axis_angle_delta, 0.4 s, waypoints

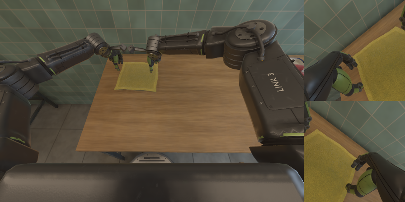R 629 3 92, 1 1 -100, 100 -4 1, 46, tips 15 16 124, 24 77 125, 6 78 125, -10 40 66, -22 39 60. L 643 199 91, 0 -3 -100, -100 6 0, 47, tips 15 -16 124, 24 -78 125, 6 -78 125, -10 -40 66, -21 -39 60. Base. Head 0 57. Camera 95 2 545, 54 0 -84, 0 -100 0

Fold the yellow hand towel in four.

right position: 0.7 -0.7 -6.6; rotation: 0.52 -0.37 -0.77 0.8; thumb: 0.0 0.0 0.0; index: 0.0 0.0 0.0; middle: 0.0 0.0 0.0; ring: 0.0 0.0 0.0; little: 0.0 -0.1 0.0
left position: 0.6 -0.7 -6.8; rotation: -0.54 -0.25 -0.80 0.2; gripper: 4.6; thumb: 0.0 0.0 0.0; index: 0.0 0.1 -0.1; middle: 0.0 0.0 0.0; ring: 0.0 0.0 0.0; little: 0.0 0.0 0.0
base: 0.0 0.0 0.0
